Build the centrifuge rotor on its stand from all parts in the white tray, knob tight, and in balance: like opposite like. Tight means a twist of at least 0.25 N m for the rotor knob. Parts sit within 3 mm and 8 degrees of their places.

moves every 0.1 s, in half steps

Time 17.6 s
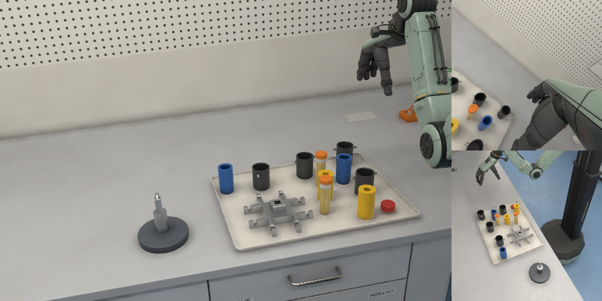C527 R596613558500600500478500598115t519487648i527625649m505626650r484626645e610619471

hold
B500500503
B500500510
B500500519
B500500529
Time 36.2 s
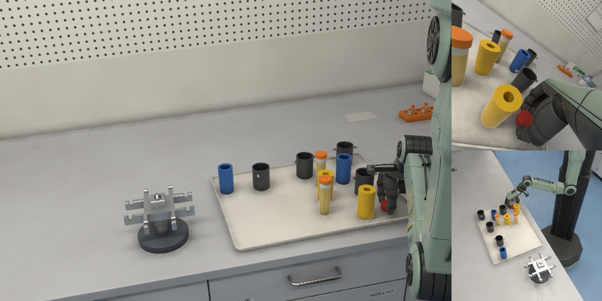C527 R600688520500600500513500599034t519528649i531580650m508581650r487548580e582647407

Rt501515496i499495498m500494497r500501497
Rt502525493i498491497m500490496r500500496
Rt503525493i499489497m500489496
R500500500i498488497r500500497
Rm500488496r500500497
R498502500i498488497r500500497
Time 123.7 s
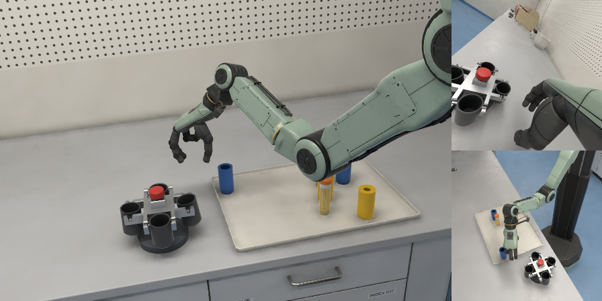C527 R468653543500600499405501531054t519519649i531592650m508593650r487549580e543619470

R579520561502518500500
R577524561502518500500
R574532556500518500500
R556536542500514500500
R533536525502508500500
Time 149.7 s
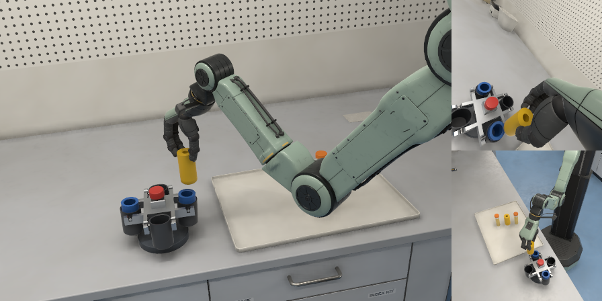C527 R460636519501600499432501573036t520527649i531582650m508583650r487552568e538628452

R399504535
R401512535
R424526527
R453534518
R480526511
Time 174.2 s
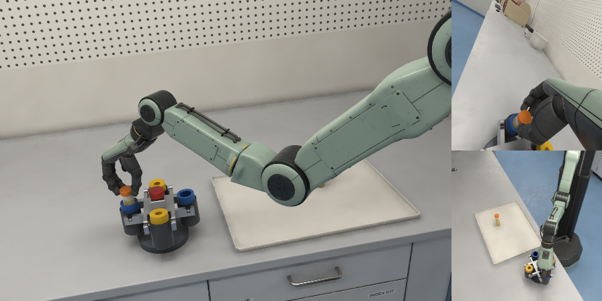C527 R424653504500600500411500546026t519533648i531578650m508578650r487552567e523619450

R500498500t500499500i499500500m500500499r500499500
R500496500i500501500m500501500r500499500
hold
R500496500t500500499i500501500m500501500
R500492500t500499500i500502500m500502500
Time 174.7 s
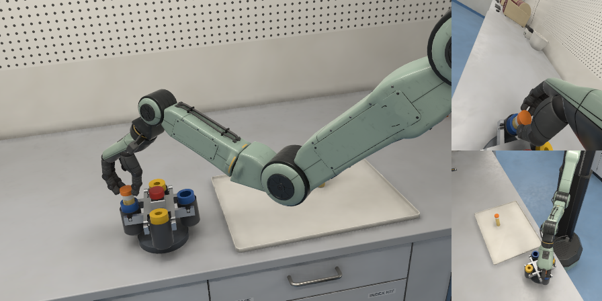C527 R424652504500600500411500546030t519530648i531580650m508580650r487551567e523618450

R504476501t500495500i500507500m500507500r500500502
R511456503t500493500m500507500r500499506
R539454515t500496500r500499508
R573468529
R594486537r500499506
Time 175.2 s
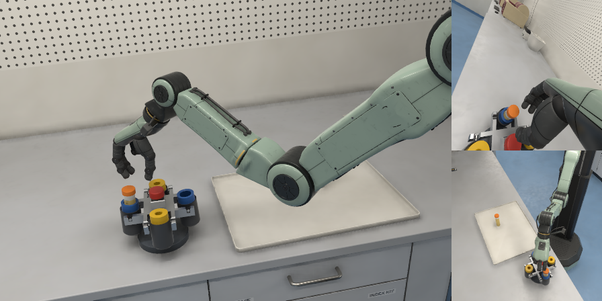C527 R435643509499600500411499546043t519525648i531587650m508587650r487550575e526620452

R600498539
R600506539r500499503
R600510537r500500502
R598512538r500500501
R598514540
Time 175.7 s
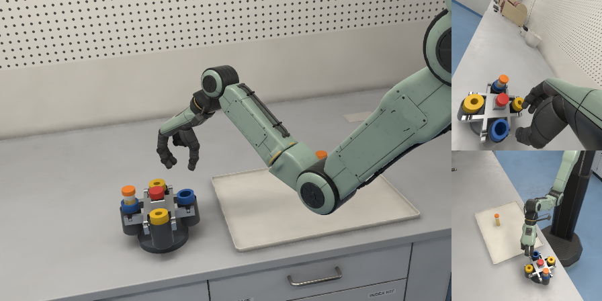C527 R462644519499600500411499546042t519525648i531587650m508587650r487549580e541628454

R600514539
R600512539
R598512538
R598512538
R596512538
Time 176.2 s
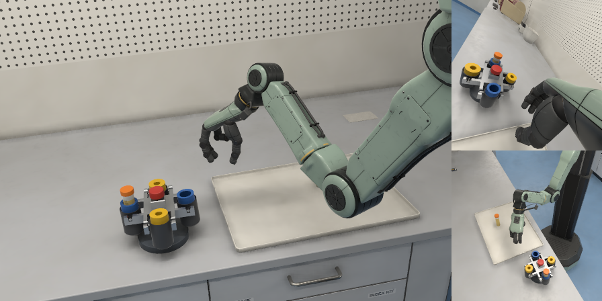C527 R489648530499600500411499546042t519525648i531587650m508587650r487549580e555633455

R596512538
R598512538
R598512538
R598512538
R596512538
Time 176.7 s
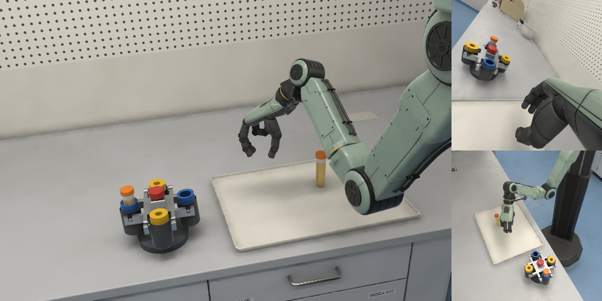C527 R516651540499600500411499546042t519525648i531587650m508587650r487549580e567635458

R596512538
R596512538
R598512538
R598510538
R595510536
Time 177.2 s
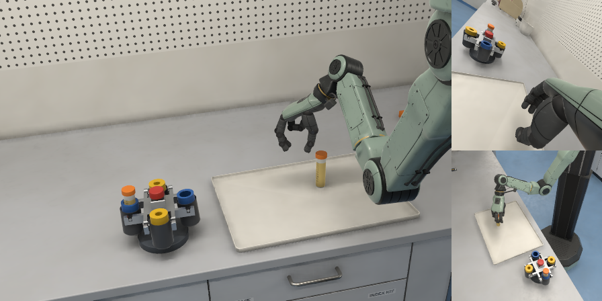C527 R543654551499600500411499546042t519525648i531587650m508587650r487549580e578633463

R595512536
R584510533
R564506525
R536504514
R514500505
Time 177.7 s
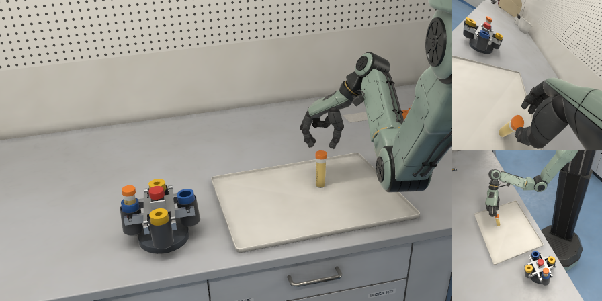C527 R560656557499600500411500546042t519525648i531587650m508587650r487549580e586630468

hold
hold
hold
hold
hold
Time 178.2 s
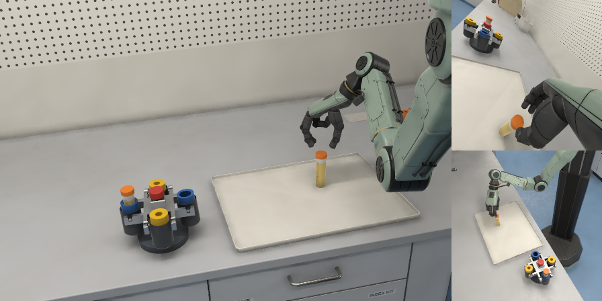C527 R560656557500600500411500546042t519525648i531587650m508587650r487549580e586630468

R500520498
R500538498t500501500i500497499m501499500
R500542500t500504500i500494499m501495500
R500534502i500494500
R500522500t500504500m500495500
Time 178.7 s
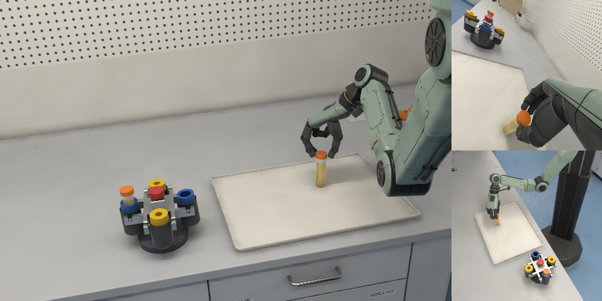C527 R560664557500600500411500546035t519528648i531582650m509583650r487549580e586631466

Rt500503500i500496500m500495500
Rt500503500i500495500m500495500
Rt500504500i500495500m500495500
Rt500499500i499500500m500498500
Rt501506499i499498499m499498499r500500499
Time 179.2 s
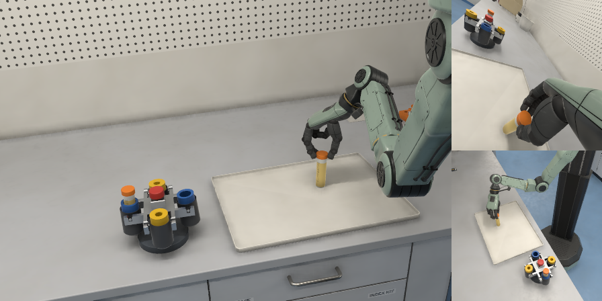C527 R560665557500600500411500546030t519529649i531578650m509578650r487549580e586632465

Rt502514497i499495498m499495498r500500496
Rt502519496i499492498m499493497
R493492498i499491498r500500496
R479474491t501517496i499490498m500491497r500500497
R460460479i499489497r500500497
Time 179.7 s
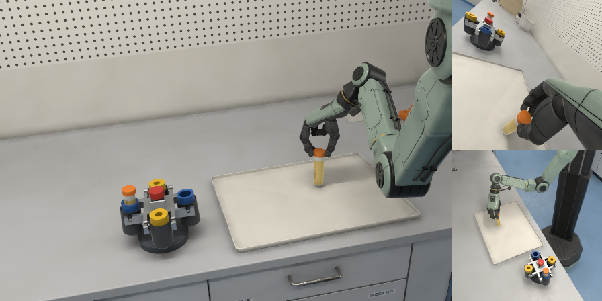C527 R557662556500600500411500546026t519532649i531578650m508577650r487549574e585632465

R435458469r500500497
R418462460r500501497
R411464458
R409466457r500501497
R409468457
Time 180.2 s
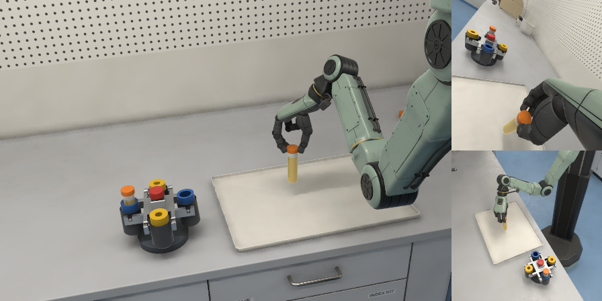C527 R534652545500600500411500546026t519532649i531577650m508577650r487550570e576634461

R411470458
R411470456r499501498
R409470457
R409470457
R411470458
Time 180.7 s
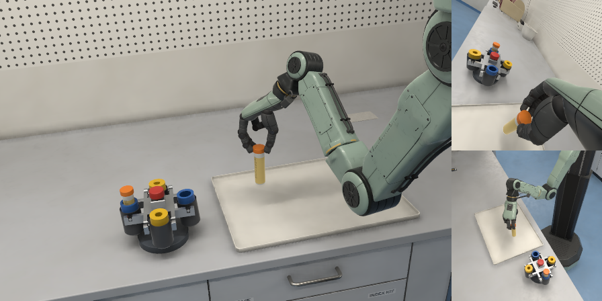C527 R509644533500600500411500546026t519532649i531577650m508577650r486551567e566635458

R411468458
R409468457
R409470457
R411470456
R409470457
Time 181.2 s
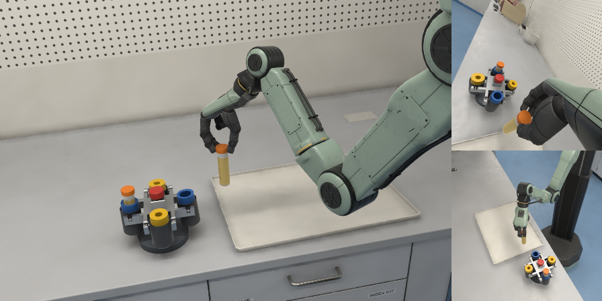C527 R485635521500600500411500546026t519532649i531577650m508577650r486551567e553632456

R409472458
R409476457
R418482459
R434490467
R455500478
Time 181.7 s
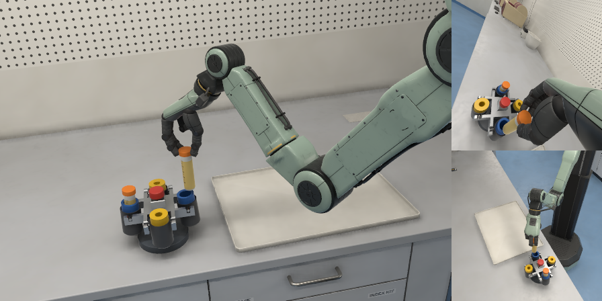C527 R463631510500600500411501546026t519532649i531577650m508577650r486551567e540627454

R479502491
hold
hold
hold
hold
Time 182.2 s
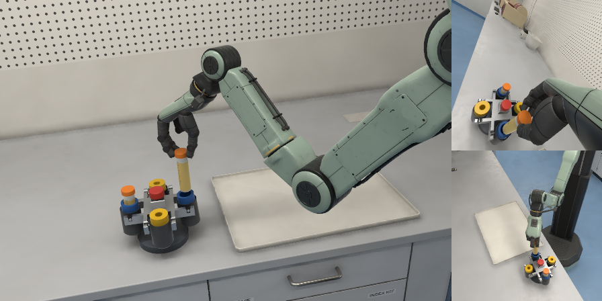C527 R461631510500600500411500546026t519532649i531577650m508577650r486551567e539627454

hold
R498510499500500498500
R496524499
R498532499
R500536500
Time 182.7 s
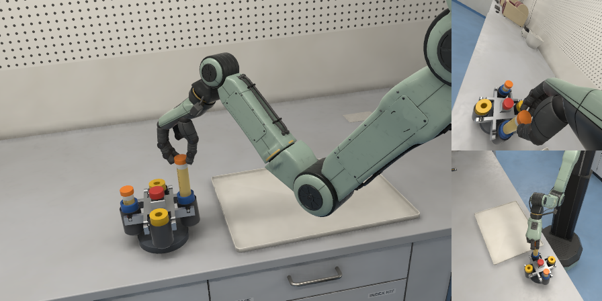C527 R461636510501600499411501546026t519532649i531577650m508577650r486551567e540628452

R500544500
R502554500
R502554500
R502552500
R500540500
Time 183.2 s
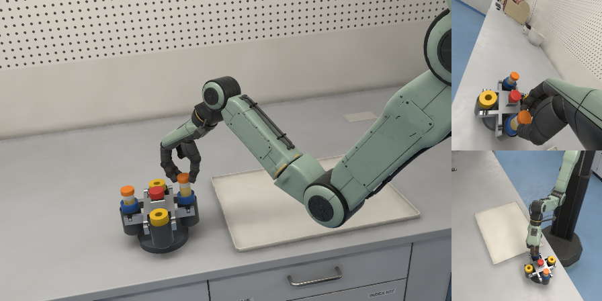C527 R461650510501600499411501546026t519532649i531577650m508577650r486551567e544632448

R500526500
R500512500
hold
hold
hold
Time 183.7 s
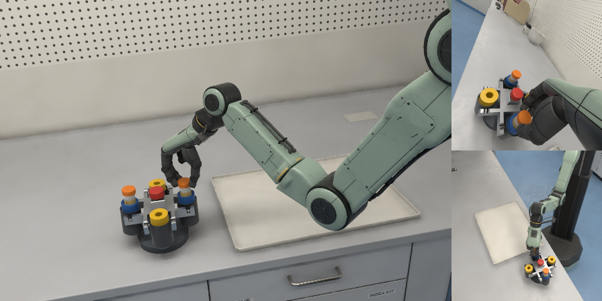C527 R461653510501600500411501546026t519532649i531577650m508577650r486551567e545633447

hold
R500498500t501510498i499494499m500496499
Rt500501500i500499500m500499500
R500496500t500499500i500501500m500501500
hold
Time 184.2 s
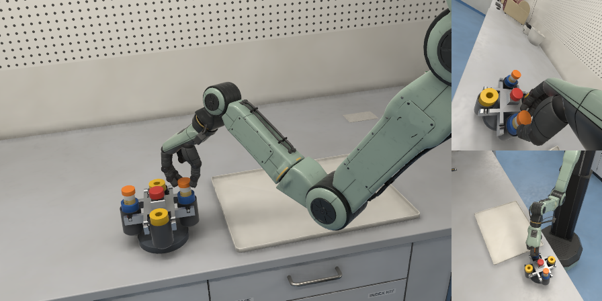C527 R461653510501600500411501546028t519530649i532578650m508578650r486551567e545633447

R500494500t500500499i500501500m500501500
R502490500t500501500i500499500m500499500
R503474497t500498500i500503500m500503500
R509458494t500495500i500507499m500507499r500499503
R532452478t500492500i499510500m500510500r500499506
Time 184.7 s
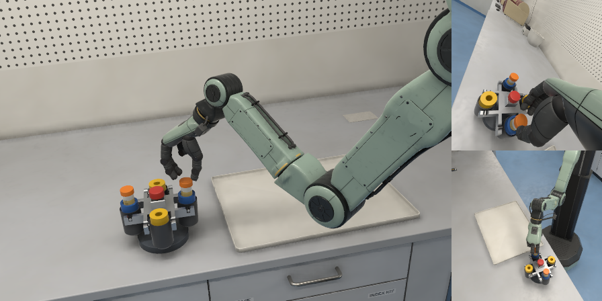C527 R463646509500600500411500546037t519527649i532583650m508583650r486550569e544632448

R555454464t501490500i499511500m500511500r500500508
R565458455t501489500i499511500m500511500r501499507
R569460452t501489500i500511500m500511500r501499506
R569464452t500492500i500509500m500509500
R565468455t500496500r500499503
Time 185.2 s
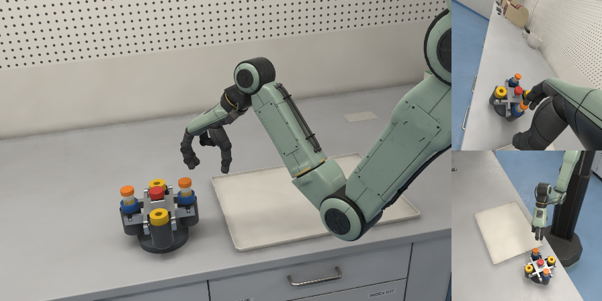C527 R481634496500600501411499546068t520512649i531600650m508599650r487549579e551637443

R553474464
R539482474
R521492486
hold
hold
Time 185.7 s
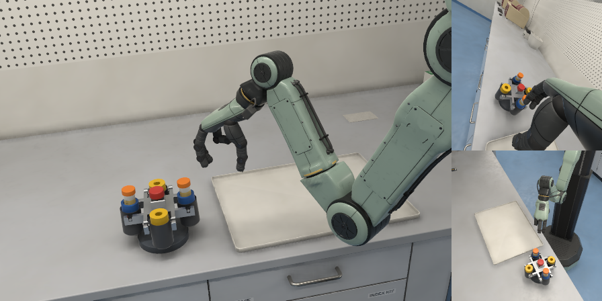C527 R488631491500600500411500546070t520512649i531601650m508600650r487548580e555639441

R498500500
hold
hold
hold
hold
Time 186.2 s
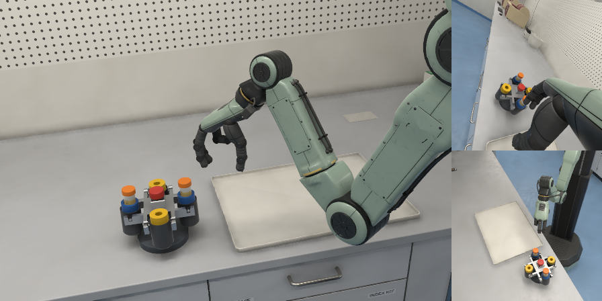C527 R488631491501600500411501546070t520512649i531601650m508600650r487548580e554639441

hold
hold
hold
hold
hold
